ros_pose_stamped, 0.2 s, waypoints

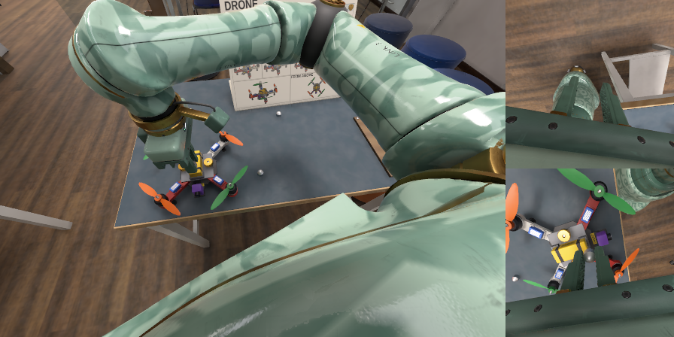R 378 -7 129, 0 -1 -100, -92 38 0, 17. L 375 403 122, 0 0 -100, 75 -67 0, 33. Base. Head -29 60. Camera 149 -32 436, 44 -24 -87, -48 -88 0
right_pose: {position: {x: 0.3781, y: -0.0070, z: 0.1293}, orientation: {x: 0.555, y: -0.832, z: 0.004, w: 0.005}}
right_gripper: {position: 0.0165}
left_pose: {position: {x: 0.3748, y: 0.4034, z: 0.1224}, orientation: {x: -0.913, y: -0.408, z: -0.001, w: 0.002}}
left_gripper: {position: 0.0327}
base: {forward: 0.0000, left: 0.0000, turn_left: 0.000}
head: {pan: -0.498, tilt: 1.050}

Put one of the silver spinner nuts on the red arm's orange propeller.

right_pose: {position: {x: 0.3733, y: 0.0889, z: 0.1133}, orientation: {x: 0.734, y: -0.679, z: 0.001, w: 0.002}}
right_gripper: {position: 0.0084}
left_pose: {position: {x: 0.3749, y: 0.4029, z: 0.1229}, orientation: {x: -0.915, y: -0.404, z: 0.000, w: 0.002}}
base: {forward: 0.0000, left: -0.0001, turn_left: 0.000}
head: {pan: -0.496, tilt: 1.049}
